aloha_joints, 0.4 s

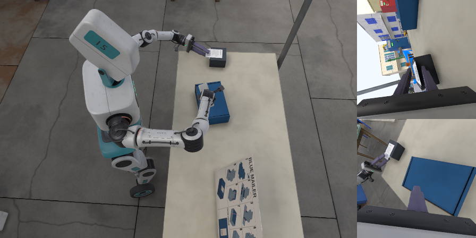R joints 100 27 -114 92 108 -35 54, 531 24 949, 19 56 -80, 9 -83 -56, 0. L joints 62 41 -117 19 -142 -68 146, 668 391 877, 71 -67 -21, -13 18 -98, 35. Torso joints 387. Base. Camera 194 -774 2208, 10 47 -87, 96 -26 -3
[1.090, 0.710, -2.039, 0.338, -2.481, -1.181, 2.551, 0.27, 1.751, 0.465, -1.989, 1.613, 1.891, -0.606, 0.947, 0.00, 0.387, 0.000, 0.000, 0.000]

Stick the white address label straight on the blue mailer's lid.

[1.166, 0.889, -2.007, 0.730, -2.417, -0.906, 2.495, 0.27, 1.751, 0.464, -1.990, 1.614, 1.891, -0.605, 0.947, 0.02, 0.386, 0.000, 0.000, 0.000]
